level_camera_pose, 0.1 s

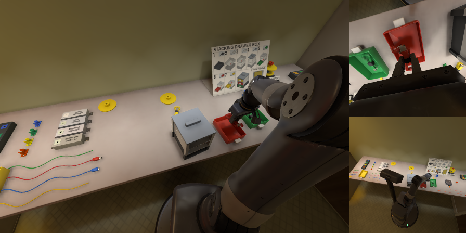R 291 511 402, -5 99 13, -94 0 -34, 19. Base. Camera 613, 0 77 64, 100 0 0
R573628350495599513406500466019 B500500500

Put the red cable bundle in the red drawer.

R573628350495599513406500466016
